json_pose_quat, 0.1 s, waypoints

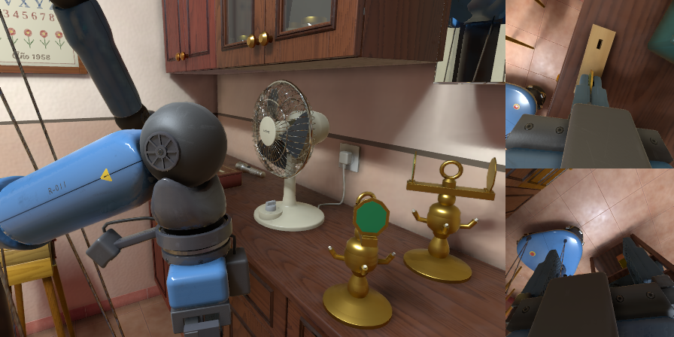R 383 -355 114, 8 -7 -99, 3 -100 7, 94. L 233 747 57, -19 28 -94, 83 56 0, 6. Base. Camera 392 -633 389, 12 96 -25, 99 -12 0
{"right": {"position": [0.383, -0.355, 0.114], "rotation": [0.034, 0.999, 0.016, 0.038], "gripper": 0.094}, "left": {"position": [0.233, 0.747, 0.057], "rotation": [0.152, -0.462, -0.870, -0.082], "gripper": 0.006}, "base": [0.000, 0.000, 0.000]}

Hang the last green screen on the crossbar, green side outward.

{"right": {"rotation": [0.031, 0.999, 0.012, 0.038]}, "left": {"position": [0.233, 0.747, 0.058], "rotation": [0.151, -0.468, -0.866, -0.085], "gripper": 0.000}}
